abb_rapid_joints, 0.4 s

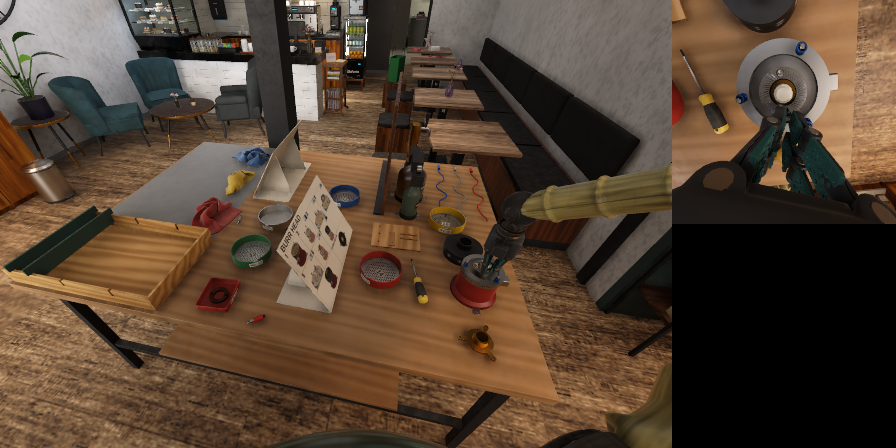R joints 160 64 -15 110 -75 -49 -111, 547 -631 164, 1 0 -100, -80 -60 -1, 8. Torso joints 760. Base. Head -16 40. Camera 131 -32 819, 74 -21 -64, -27 -96 -1
MoveAbsJ [160.0,63.7,-14.5,110.3,-75.1,-48.7,-110.9], vmax, fine, tool0;
g_MoveTo 7.7;
Set_torso [760.0];
Set_base [0.0,0.0,0.0];
Set_head [-15.9,40.0];

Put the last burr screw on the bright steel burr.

MoveAbsJ [157.8,64.5,-13.4,109.8,-76.1,-47.9,-110.3], vmax, fine, tool0;
g_MoveTo 0.0;
Set_torso [758.9];
Set_base [-0.1,0.0,0.0];
